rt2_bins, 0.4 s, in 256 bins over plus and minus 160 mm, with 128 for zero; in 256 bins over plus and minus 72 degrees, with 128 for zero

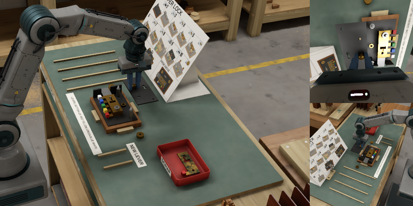R 554 47 999, 0 0 -100, -100 4 0, 17. Base. Camera -87 -1337 2104, 37 70 -61, 90 -43 6

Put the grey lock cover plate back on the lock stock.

0 76 130 128 128 128 128 255 128 128 128
